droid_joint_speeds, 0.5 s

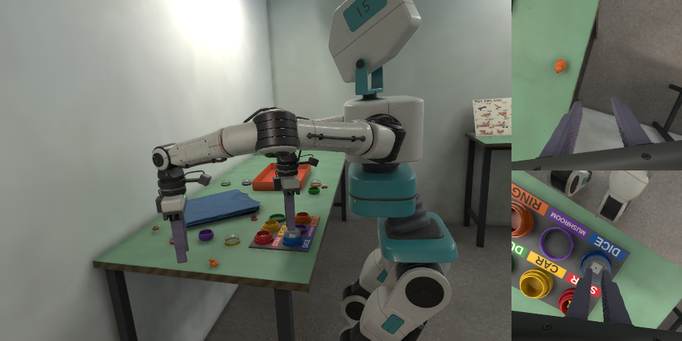R joints 87 -14 -90 86 -93 90 -100, 312 154 68, 1 0 -100, -35 94 0, 16. L joints 109 48 -122 69 -72 79 -140, 552 401 88, 0 0 -100, -41 91 0, 50. Torso joints 316. Base. Camera 104 1090 485, 30 -92 -24, -95 -29 -9

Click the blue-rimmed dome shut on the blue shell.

[0.03, 0.01, 0.04, 0.00, 0.04, 0.03, -0.01, 0.87, 0.00, 0.00, 0.00, 0.00, 0.00, 0.00, 0.00, 0.61, 0.002, 0.000, 0.000, 0.000]
